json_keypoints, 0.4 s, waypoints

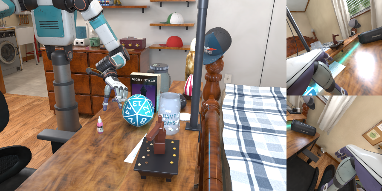R 622 49 470, 0 0 -100, 100 0 0, 93, tips 15 -10 122, 21 103 119, 4 105 123, -13 105 119, -28 101 98. L 412 484 140, 49 5 -87, -50 -80 -33, 64, tips 15 10 122, 15 -103 119, 6 -36 87, -8 -31 78, -18 -33 70. Camera 1240 827 515, -91 -24 -34, -25 97 0
{"right": {"points": [622.6, 48.9, 590.1, 565.9, 48.8, 470.2, 679.0, 48.9, 470.1], "thumb": [14.8, -9.7, 122.0], "index": [21.3, 103.4, 119.1], "middle": [3.9, 105.1, 122.9], "ring": [-12.6, 105.4, 119.5], "little": [-28.4, 101.5, 98.4]}, "left": {"points": [353.3, 477.1, 244.6, 390.9, 449.8, 126.2, 433.0, 517.5, 154.1], "thumb": [14.7, 9.8, 122.2], "index": [15.0, -103.1, 118.6], "middle": [5.7, -36.2, 86.6], "ring": [-8.5, -31.3, 78.5], "little": [-18.2, -32.5, 70.3]}}

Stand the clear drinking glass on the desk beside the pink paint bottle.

{"right": {"points": [622.7, 49.1, 590.2, 566.0, 49.1, 470.2, 679.1, 49.1, 470.1]}, "left": {"points": [397.1, 487.5, 264.5, 400.0, 497.7, 137.7, 459.3, 547.7, 171.3], "thumb": [14.8, 10.0, 122.3], "index": [15.1, -103.2, 118.4], "middle": [6.2, -36.5, 85.9], "ring": [-8.5, -31.2, 78.2], "little": [-17.9, -32.6, 70.5]}}
